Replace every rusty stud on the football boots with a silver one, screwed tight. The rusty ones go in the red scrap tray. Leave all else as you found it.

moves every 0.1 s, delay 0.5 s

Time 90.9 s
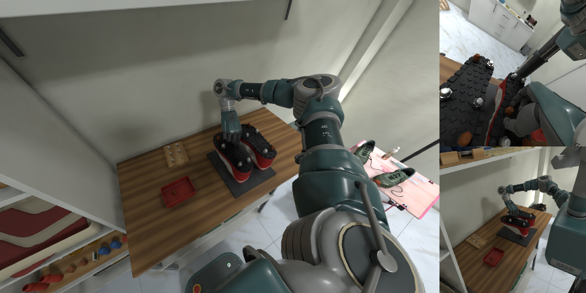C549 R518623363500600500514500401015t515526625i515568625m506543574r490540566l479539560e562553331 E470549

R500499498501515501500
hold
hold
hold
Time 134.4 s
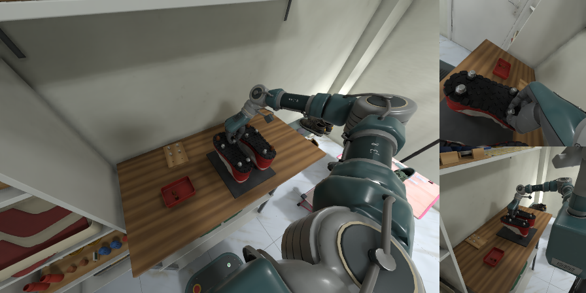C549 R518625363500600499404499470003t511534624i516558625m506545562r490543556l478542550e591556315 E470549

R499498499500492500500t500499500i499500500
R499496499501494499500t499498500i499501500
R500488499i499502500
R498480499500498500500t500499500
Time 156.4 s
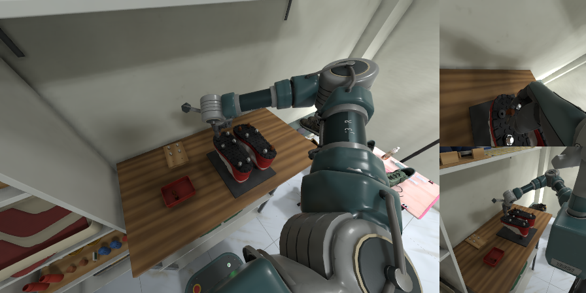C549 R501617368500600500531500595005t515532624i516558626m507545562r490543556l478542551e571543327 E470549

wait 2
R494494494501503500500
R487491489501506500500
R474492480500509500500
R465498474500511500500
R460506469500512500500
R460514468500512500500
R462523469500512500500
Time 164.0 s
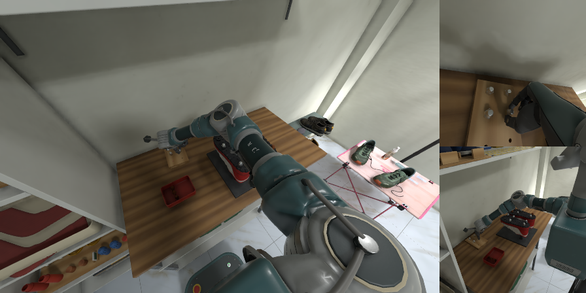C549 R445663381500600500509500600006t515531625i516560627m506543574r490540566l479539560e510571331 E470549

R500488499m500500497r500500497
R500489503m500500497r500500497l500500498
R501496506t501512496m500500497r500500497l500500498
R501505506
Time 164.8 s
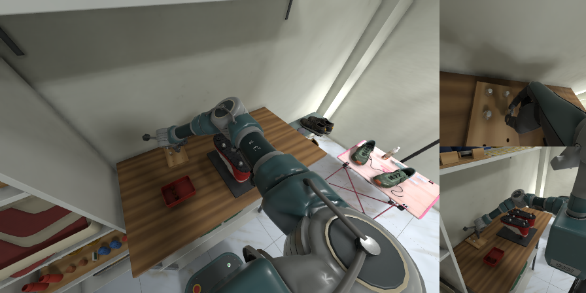C549 R445660381500600500509500600004t515532625i516558626m506544569r490540561l479540555e511569331 E470549

Rt502511497m500501498r500501499l500501499
R500505498
hold
Rr499502499
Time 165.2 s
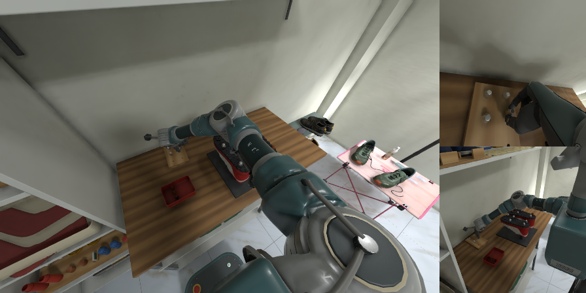C549 R445662384500600500509500600004t515532624i516558626m506544565r490541557l479541552e510571331 E470549

R501500497
R501491497
R502478497
R505463497500498500500
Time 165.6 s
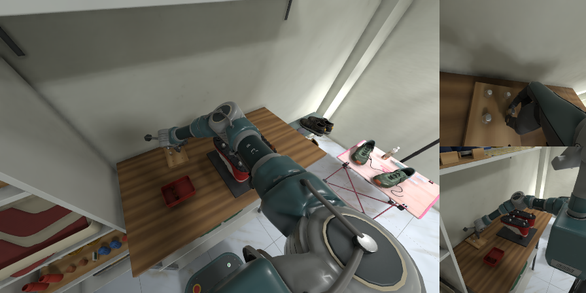C549 R445663384499600500509500600005t514532624i516558625m506545563r490542556l478542551e509572331 E470549

R514455495500495500500
R523453493500492500500
R532455491500492500500
R537457490500492499500
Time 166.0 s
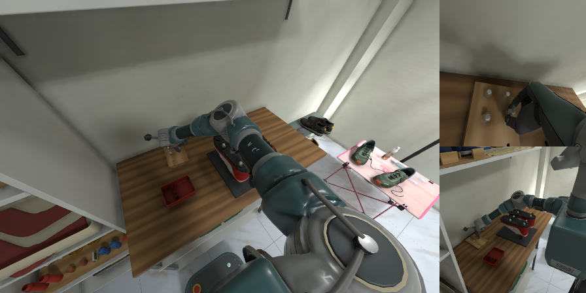C549 R446661383500600500509500600005t515532624i516558626m506545563r490543556l478542551e510571330 E470549

R539460489500491499500
R539460489499491499500
R540462488499491500500e552475493
R541462488499492500500
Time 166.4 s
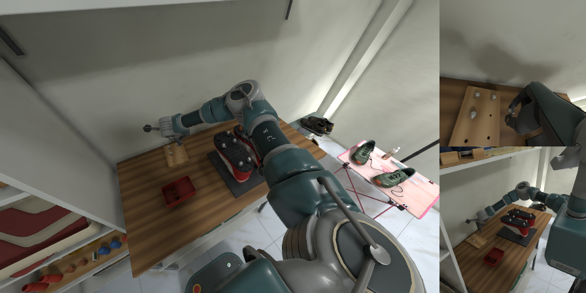C549 R452644381499600500502500600005t515532624i516558626m506545563r490543556l478542551e521559334 E470549

R544467487500492500500
R548474486500491499500
R548483486499491499500
R545492487499491500500e554514477
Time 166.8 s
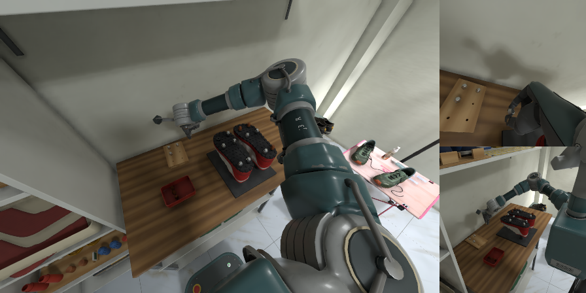C549 R467627377500600500490500599005t515532624i516558626m506545563r490543556l478542551e542547335 E470549

R538498489499492500500e546518478
R529501491500494500500
R517500494500496499500
hold
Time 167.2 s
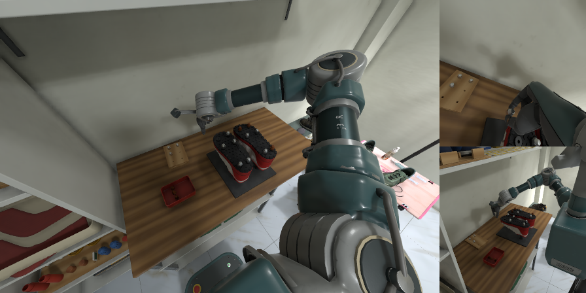C549 R485616372500600501478499597005t515532624i516558626m506545563r490543556l478542551e565540329 E470549

hold
hold
hold
R500509499
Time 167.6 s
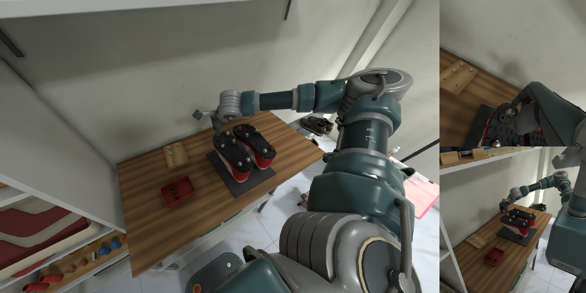C549 R499615369499600500468499595005t515532624i516558626m506545563r490543556l478542551e583545320 E470549

R500518499
R499520499
R499513500
R499507499
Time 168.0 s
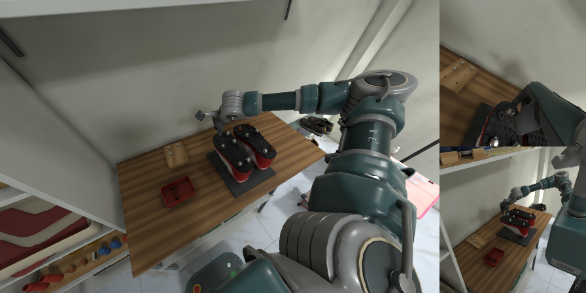C549 R500615368500600500467500595005t515532624i516558626m506545563r490543556l478542551e585546319 E470549

R499505499
R499504498
R500503499500502500500
R500502499500511500500
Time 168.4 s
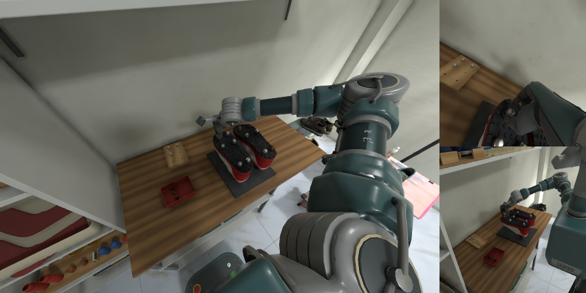C549 R500621369500600500467500595005t515532624i516558626m506545563r490543556l478542551e584547320 E470549

R500502499500524500500
R500502499500540500500e470496517
R499502499500551500500
R499501498501557499500
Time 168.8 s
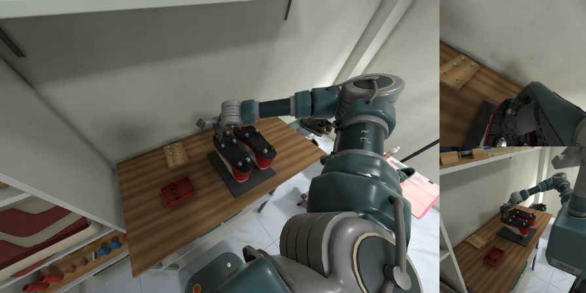C549 R500623369500600500468500595005t515531624i516558625m506545563r490543556l478542551e583548321 E470549

R499501498501558499500
R499501498500559499500t505513497i502490497e452502516
R498501498500559500500
R498501498500559499500
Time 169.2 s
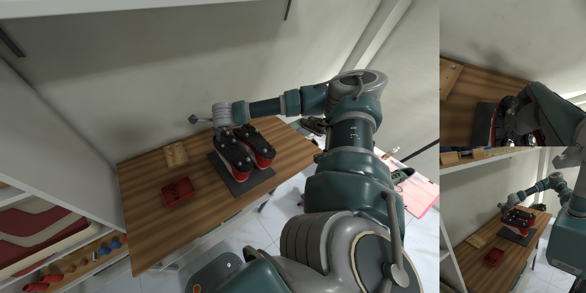C549 R500623369499600500506500600005t515531624i516557625m506545563r490543556l478542551e577548325 E470549

R498501499500558499500e462506507
R498501499500558500500e465496504
R498501500500558500500
R498500500500559500500i501487495e480510502
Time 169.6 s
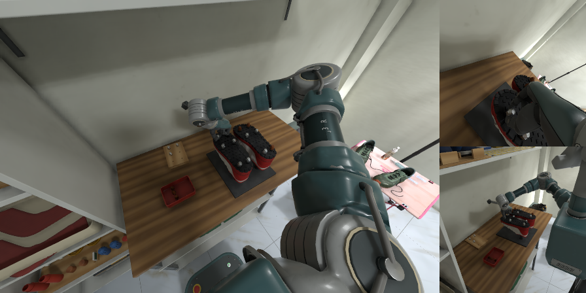C549 R500623369499600500576501565005t513532624i516558626m506545563r490543556l478542551e559547332 E470549

R498501500500559500500
R498501500501558500500
R498501500501558501500t504509497
R499501500501558501500
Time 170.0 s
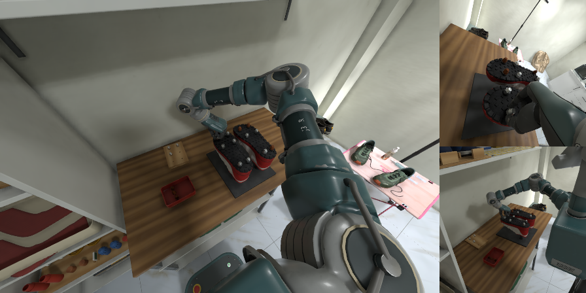C549 R500624369500600500600500490004t514533624i516559626m506545563r490543556l478542551e544549336 E470549

R499501500500559501500e523507499
R500500500500559501500t501507498
R500500500500559500500
R500500500501558500500
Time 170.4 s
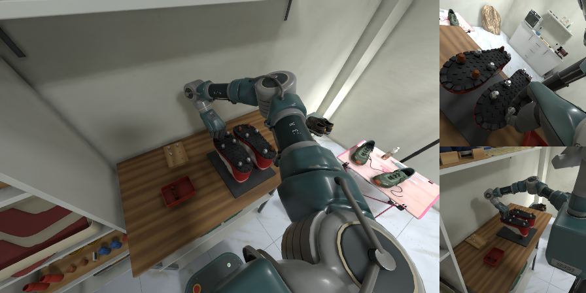C549 R500624369501600500562500422004t515535624i515561626m506545563r490543556l478542551e539553336 E470549

R500499500501558500500
R500499499501559501500
R500499499501559501500t499509498
R500498499501559501500
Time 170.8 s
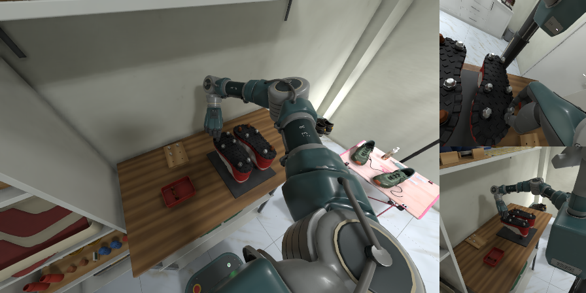C549 R500624369501600500486500401004t517534624i515561626m506545563r490543556l478542551e547556335 E470549

R500498499501555501500
R500498499500537502500
Rt500511496i502487496
hold
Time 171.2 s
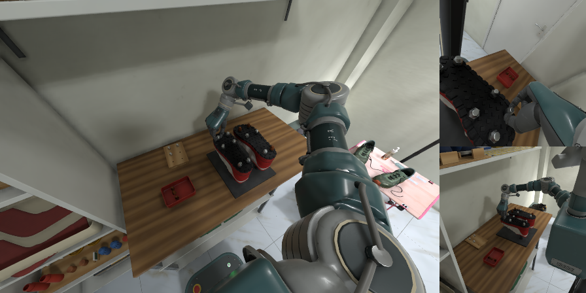C549 R500624369501600500419501441004t517533624i516559626m506545563r490543556l478542551e567556330 E470549

hold
Rt500506499i501494498
R500498499501498499500t500501500i500501500
R500498499501496499500t500499500i500501500
